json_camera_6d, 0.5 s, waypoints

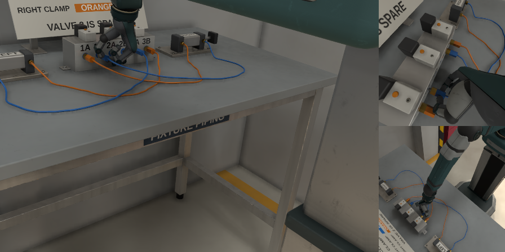R -223 -167 1053, -72 65 23, 59 41 69, 3, tips 17 32 107, 19 57 108, 7 45 63. Camera 358, 9 -90 -43
{"arm": {"position": [-0.223, -0.167, 1.053], "rotation": [-0.359, -0.633, 0.686, 0.592, 0.413, 0.692], "gripper": 0.003, "thumb": [0.017, 0.032, 0.107], "index": [0.019, 0.057, 0.108], "middle": [0.007, 0.045, 0.063]}}

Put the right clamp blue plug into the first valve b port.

{"arm": {"position": [-0.225, -0.168, 1.055], "rotation": [-0.359, -0.634, 0.684, 0.592, 0.412, 0.693], "gripper": 0.000, "thumb": [0.019, 0.043, 0.101], "index": [0.022, 0.044, 0.102], "middle": [0.007, 0.045, 0.063]}}
